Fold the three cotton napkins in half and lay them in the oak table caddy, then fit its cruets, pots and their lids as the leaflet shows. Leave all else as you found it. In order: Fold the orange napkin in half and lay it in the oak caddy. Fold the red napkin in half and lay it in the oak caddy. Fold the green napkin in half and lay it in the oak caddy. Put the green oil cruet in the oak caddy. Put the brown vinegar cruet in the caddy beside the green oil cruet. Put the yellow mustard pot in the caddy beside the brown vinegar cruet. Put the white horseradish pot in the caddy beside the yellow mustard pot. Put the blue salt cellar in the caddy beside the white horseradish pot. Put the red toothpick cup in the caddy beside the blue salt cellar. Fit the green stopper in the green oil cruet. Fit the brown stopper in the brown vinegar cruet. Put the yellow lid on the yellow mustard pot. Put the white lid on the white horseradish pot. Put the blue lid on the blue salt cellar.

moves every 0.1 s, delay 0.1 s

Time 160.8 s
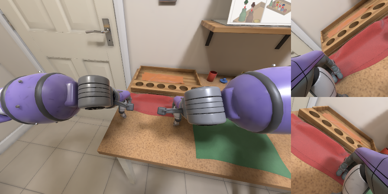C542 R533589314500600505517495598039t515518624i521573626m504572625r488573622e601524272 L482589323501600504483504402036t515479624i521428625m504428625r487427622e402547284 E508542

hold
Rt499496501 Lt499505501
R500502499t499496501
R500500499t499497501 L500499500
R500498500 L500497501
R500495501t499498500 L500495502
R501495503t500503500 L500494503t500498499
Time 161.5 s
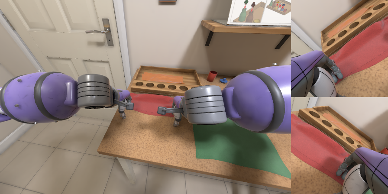C542 R533589314501600504517496599042t514516625i521573626m504572625r488573622e601524271 L482589323501600504483504402040t514483625i521428625m504428625r487427622e402547284 E508542

R501496505t501505499 L501496505t501496499
R501498509499500500500 L502498509499500500500
R501499512498500500500 L502499511498500500500
R502500513497500501500t500501500 L501500513497500500500t500499500
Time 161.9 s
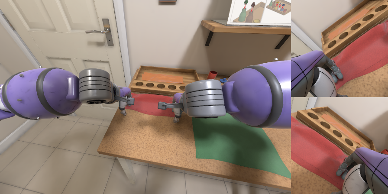C542 R534587317501600503517497599037t515521624i521573626m504572625r488573622e601523271 L482587326500600503483503401037t515480624i521428625m504428625r487427622e403546285 E508542

R502500512497500501500 L501500512497500500500
R501501508 L501501509
R500502504499500500500 L501502505
R500505502 L500505501500500501500
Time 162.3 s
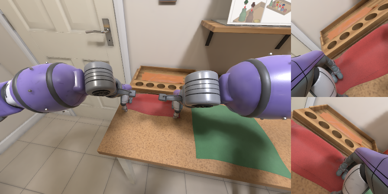C543 R534588321500600500517500599037t515521624i521573626m504572625r488573622e601523272 L483588330500600500483500401036t515479624i521428625m504428625r487427622e405546286 E508542

R500507501 L500506500
R500506500 L500505500
R500503500 L500504500
hold
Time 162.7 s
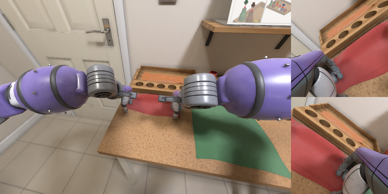C542 R534590321500600500517500599036t515521625i521572625m504572625r488573622e600524272 L483589330499600500483500401036t515479624i521428625m504428625r487427622e405547287 E508542

hold
R500502499m501501501
R500502498 L500501499m500499501
R500502497 L500501498i500499501
R500502497 L499501497
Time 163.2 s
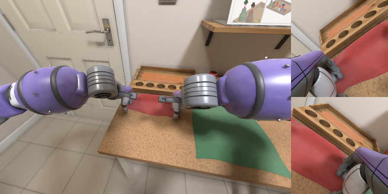C542 R534590321500600500517500599037t515521625i521573625m504572625r488573622e600525272 L483590330500600500483500401036t515479624i521428625m504428625r487427622e405547287 E508542

R499502495 L499501496
R499502494 L499502495i499501500
R499502494 L499502494
R499503494 L499502494m501501500e498497499
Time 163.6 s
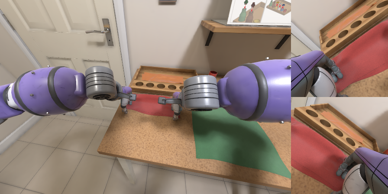C542 R534589320500600500517500599037t515521625i521573625m505574626r488573622e601524272 L482589329500600500483500401038t515479624i521426626m504426626r487427622e404547286 E508542

R499503493m499498500 L500502494i500502499
R500502493 L500502494i500502499m501502499
R500502493 L499502494i500502499m500502499
R500502494m500497500 L499501495
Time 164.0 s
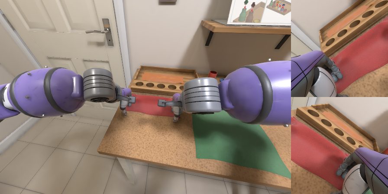C542 R534589318500600500517500599037t515521625i521573625m504574625r488573622e601525272 L482590326499600500483500401037t515479624i520428625m505427625r487427622e404547286 E508542

R499502494 L499501495i501501500
R499502494 L500501495
R500502494 L500501495
R500502495 L500501496m499500501
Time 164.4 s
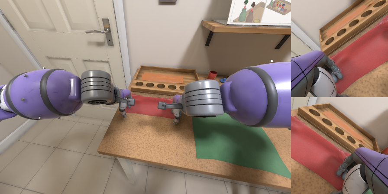C542 R533589315500600500517500599037t515521625i521573626m504572625r488573622e601525272 L482590324500600500483500401036t515479624i521428625m504428625r487427622e403547285 E508542

L499501497
R500502498
Li500501501
hold
